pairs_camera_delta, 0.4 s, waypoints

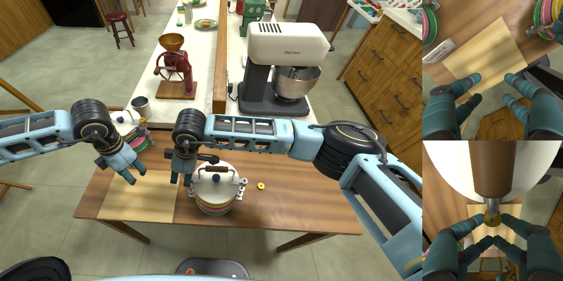R -91 104 560, -21 59 78, -5 79 -61, 21, tips 19 -18 131, 19 19 131, -19 7 127, -19 -6 127. L -236 94 534, 0 60 80, 80 48 -36, 33, tips 19 25 131, 19 -25 131, -19 -25 131, -19 24 131. Base. Head 4 53. Camera 682, 0 -60 -80

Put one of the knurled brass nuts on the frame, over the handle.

R: position x=+0 y=+0 z=+0 rotation rx=+0.1 ry=-0.3 rz=-0.3 grip=+16 thumb thumb_x=+0 thumb_y=-8 thumb_z=+0 index index_x=+0 index_y=+7 index_z=+0 middle middle_x=+0 middle_y=+14 middle_z=+3 ring ring_x=+0 ring_y=-15 ring_z=+3 | L: position x=+1 y=+0 z=+0 grip=+1 thumb thumb_x=+0 thumb_y=+0 thumb_z=+0 index index_x=+0 index_y=+0 index_z=+0 middle middle_x=+0 middle_y=-1 middle_z=+0 ring ring_x=+0 ring_y=+0 ring_z=+0 | base forward=+0 left=+1 turn_left=+0.1 | head pan=-0.1 tilt=-0.1
